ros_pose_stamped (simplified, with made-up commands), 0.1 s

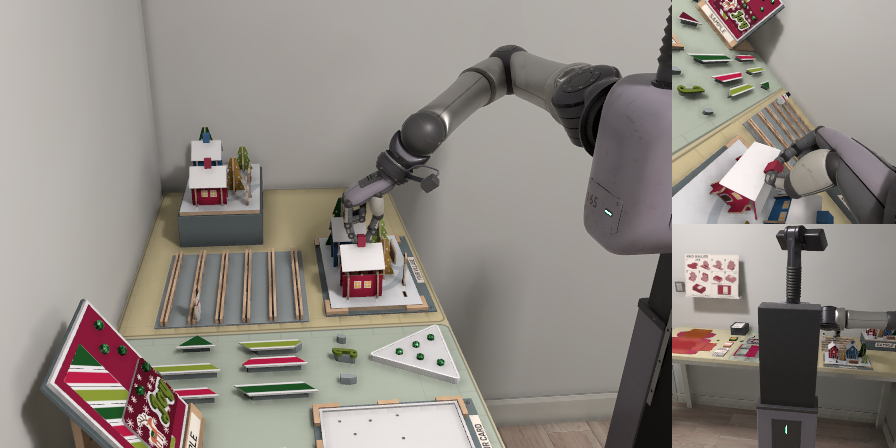R 405 -238 115, 0 0 -100, 100 -3 0, 3, tips 13 28 105, 14 50 106, 6 38 54, -8 36 48. Base. Camera 590 749 614, -13 -89 -43, -99 14 1
pose: {position: {x: 0.4052, y: -0.2383, z: 0.1145}, orientation: {x: 0.719, y: 0.695, z: 0.000, w: 0.001}}
gripper: {position: 0.0029}
thumb: {thumb_x: 0.0132, thumb_y: 0.0283, thumb_z: 0.1047}
index: {index_x: 0.0139, index_y: 0.0500, index_z: 0.1056}
middle: {middle_x: 0.0055, middle_y: 0.0377, middle_z: 0.0544}
ring: {ring_x: -0.0083, ring_y: 0.0358, ring_z: 0.0479}
base: {forward: 0.0000, left: 0.0000, turn_left: 0.000}

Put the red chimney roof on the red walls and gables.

pose: {position: {x: 0.4045, y: -0.2378, z: 0.1111}, orientation: {x: 0.727, y: 0.687, z: -0.003, w: 0.008}}
gripper: {position: 0.0004}
thumb: {thumb_x: 0.0152, thumb_y: 0.0408, thumb_z: 0.1007}
index: {index_x: 0.0149, index_y: 0.0385, index_z: 0.1016}
middle: {middle_x: 0.0055, middle_y: 0.0378, middle_z: 0.0543}
ring: {ring_x: -0.0083, ring_y: 0.0358, ring_z: 0.0478}
base: {forward: 0.0000, left: 0.0002, turn_left: 0.000}
